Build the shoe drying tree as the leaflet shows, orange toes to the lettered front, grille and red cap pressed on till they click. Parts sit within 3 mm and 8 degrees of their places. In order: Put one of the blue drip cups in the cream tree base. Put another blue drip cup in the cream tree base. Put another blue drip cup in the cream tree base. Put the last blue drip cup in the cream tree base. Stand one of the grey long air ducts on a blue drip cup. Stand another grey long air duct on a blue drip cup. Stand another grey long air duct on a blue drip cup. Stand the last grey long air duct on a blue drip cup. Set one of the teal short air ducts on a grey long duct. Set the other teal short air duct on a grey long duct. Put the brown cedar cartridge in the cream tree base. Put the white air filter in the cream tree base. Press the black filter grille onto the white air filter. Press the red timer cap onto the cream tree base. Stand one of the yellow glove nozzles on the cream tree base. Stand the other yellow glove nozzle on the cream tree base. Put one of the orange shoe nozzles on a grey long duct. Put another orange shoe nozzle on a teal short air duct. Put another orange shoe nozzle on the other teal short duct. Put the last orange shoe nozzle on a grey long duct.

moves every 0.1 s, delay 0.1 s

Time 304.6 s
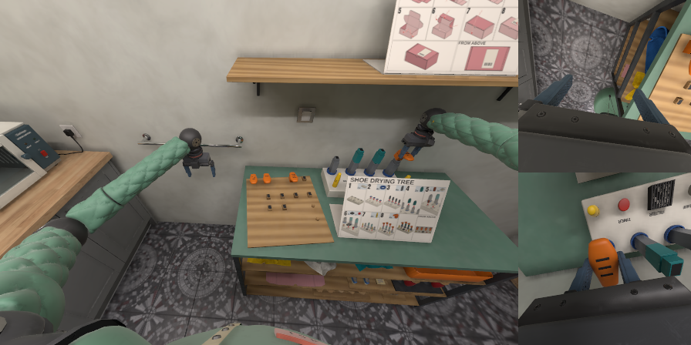C545 R694655431499600498400499502044e670570310 L431665404500600500600500501110e357631304

R496501499
R498501499
R499501499500499501500
R500501500
hold
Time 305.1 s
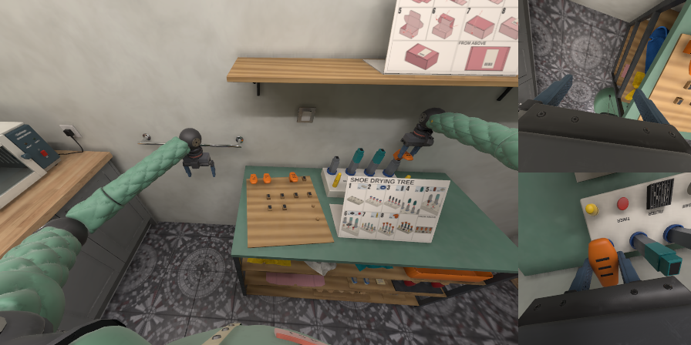C545 R693655432499600498400499501044e669570311 L432665404500600500600500501110e357631304

hold
R498501500
R500501500
hold
R501501498
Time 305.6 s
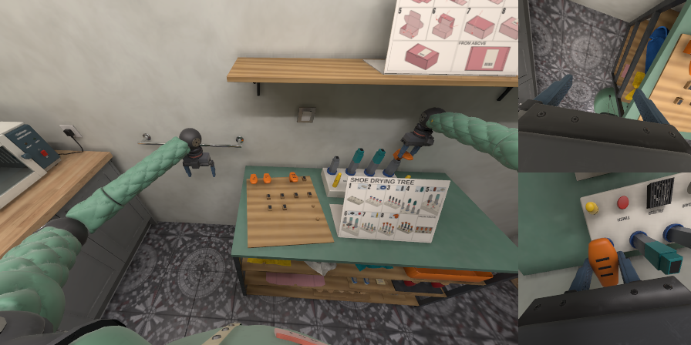C545 R694655433498600498400498501044e669571312 L432665404500600500600500501110e357631304

hold
R501501497
R502501497
hold
R501500498
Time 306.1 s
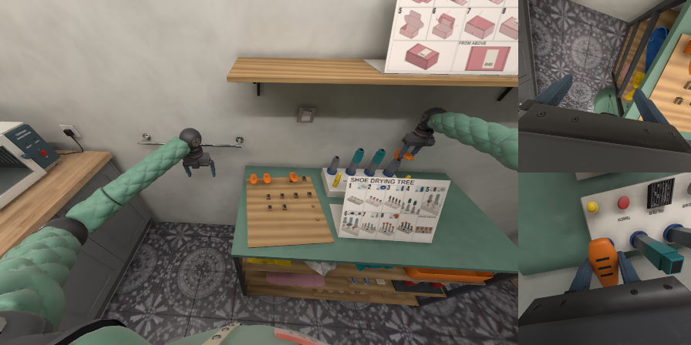C545 R695655432498600498400498501044e669571311 L432665404500600500600500501110e357631304

R500501498
R499501498
hold
R499501498499499499500
hold
